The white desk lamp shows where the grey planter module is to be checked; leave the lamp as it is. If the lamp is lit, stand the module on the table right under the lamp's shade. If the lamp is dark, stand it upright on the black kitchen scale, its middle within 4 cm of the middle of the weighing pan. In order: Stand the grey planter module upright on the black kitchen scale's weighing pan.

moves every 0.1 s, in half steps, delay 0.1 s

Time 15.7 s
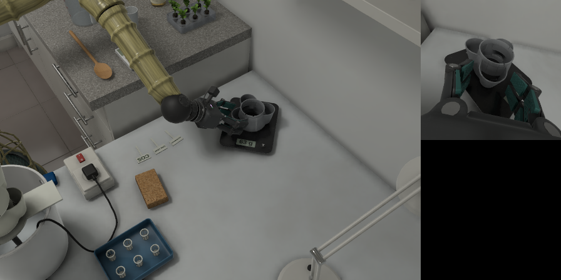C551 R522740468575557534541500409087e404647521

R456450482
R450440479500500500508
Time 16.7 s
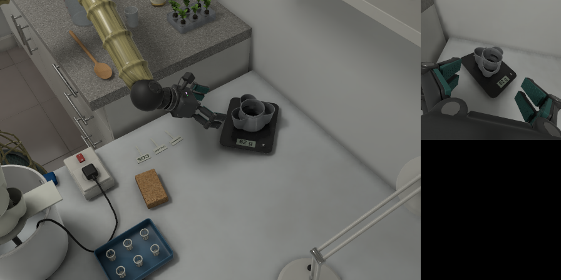C551 R505720461575556534541500409112e396631526

R500498500
hold
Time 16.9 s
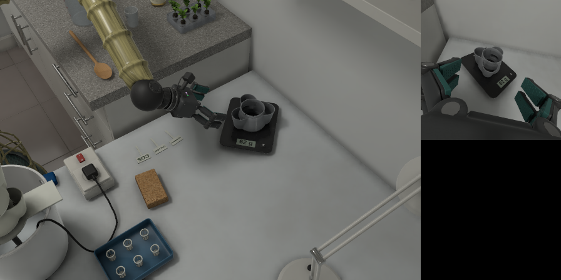C551 R506720461575556534541500409112e396631526

hold
hold
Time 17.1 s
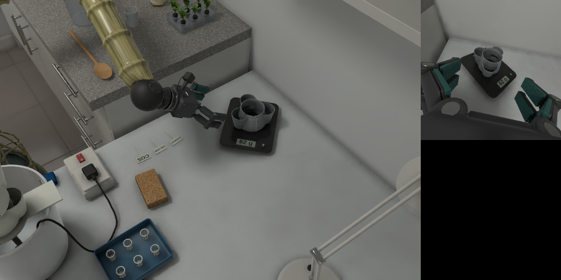C551 R506719461575556534541500409112e396631526

hold
hold
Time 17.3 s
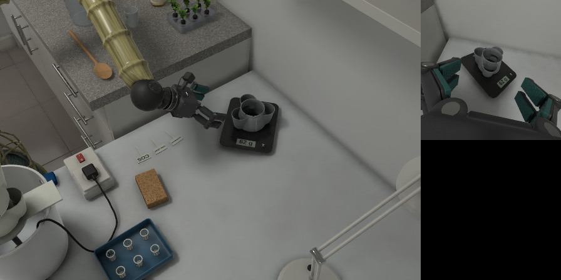C551 R506719461575556534541500409112e396631526

done
